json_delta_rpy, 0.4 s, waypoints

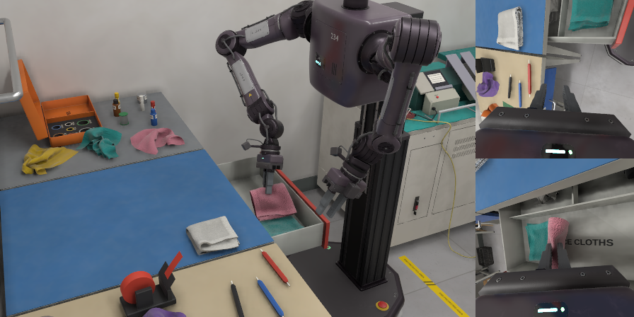R 311 -31 761, 27 42 -86, 0 -90 -44, 10. L 304 301 891, 50 -8 -86, -87 0 -50, 32. Base. Camera 1004 1277 1744, -35 -79 -50, -91 41 -1

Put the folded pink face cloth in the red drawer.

{"right": {"position": {"x": 0.0, "y": -42.7, "z": -25.7}, "rotation": {"roll": 0.1, "pitch": 0.0, "yaw": 0.1}, "grip": 0.05}, "left": {"position": {"x": -0.2, "y": -0.5, "z": 0.2}}, "base": {"forward": -0.2, "left": -0.1, "turn_left": 0.0}}
